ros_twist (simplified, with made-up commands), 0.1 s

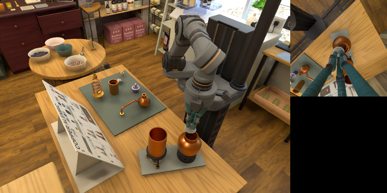R 387 261 1043, -1 0 -100, -4 100 0, 9. Base. Camera 827 571 1641, -43 -61 -67, -83 56 1

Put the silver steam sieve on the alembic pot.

twist: {linear: {x: 0.008, y: 0.047, z: -0.052}, angular: {x: 0.00, y: -0.01, z: -0.13}}
gripper: {position: 0.000}
cmd_vel: {linear: {x: 0.000, y: 0.000}, angular: {z: 0.00}}
